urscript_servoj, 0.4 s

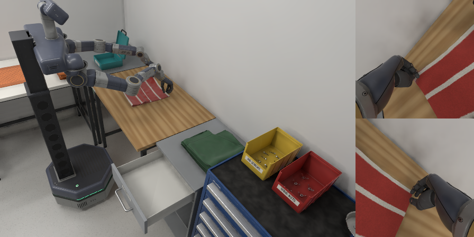R joints 16 74 -82 47 52 -59 36, 700 -137 852, -8 -5 -100, 100 0 -8, 8, tips 15 35 124, 22 59 126, 3 58 126, -13 58 121, -28 60 109. L joints 10 76 -83 37 63 -53 19, 720 110 853, -7 7 -100, -98 20 8, 0, tips 13 -63 113, 21 -49 122, 3 -57 124, -13 -61 122, -27 -62 110. Torso joints 553. Base. Camera -135 -1441 1857, 46 62 -63, 83 -55 8
servoj([0.2876, 1.2999, -1.4390, 0.8278, 0.9119, -1.0291, 0.6341]) # right
rq_move(233) # right
set_thumb([0.015, 0.035, 0.124]) # right
set_index([0.022, 0.059, 0.126]) # right
set_middle([0.003, 0.058, 0.126]) # right
set_ring([-0.013, 0.058, 0.121]) # right
set_little([-0.028, 0.060, 0.109]) # right
servoj([0.1820, 1.3325, -1.4399, 0.6409, 1.0971, -0.9240, 0.3247]) # left
rq_move(255) # left
set_thumb([0.013, -0.063, 0.113]) # left
set_index([0.021, -0.049, 0.122]) # left
set_middle([0.003, -0.057, 0.124]) # left
set_ring([-0.013, -0.061, 0.122]) # left
set_little([-0.027, -0.062, 0.110]) # left
set_torso([0.553])
set_base([0.000, 0.000, 0.0000])

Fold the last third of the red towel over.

servoj([0.3492, 1.2821, -1.4651, 0.9541, 0.8354, -1.0235, 0.7245]) # right
rq_move(196) # right
set_thumb([0.015, 0.029, 0.124]) # right
set_index([0.021, 0.064, 0.125]) # right
set_middle([0.004, 0.064, 0.125]) # right
set_ring([-0.013, 0.065, 0.121]) # right
set_little([-0.028, 0.066, 0.109]) # right
servoj([0.2657, 1.3128, -1.4718, 0.8007, 1.0155, -0.8952, 0.4376]) # left
rq_move(209) # left
set_thumb([0.014, -0.032, 0.124]) # left
set_index([0.022, -0.061, 0.125]) # left
set_middle([0.003, -0.061, 0.125]) # left
set_ring([-0.013, -0.061, 0.121]) # left
set_little([-0.027, -0.064, 0.109]) # left
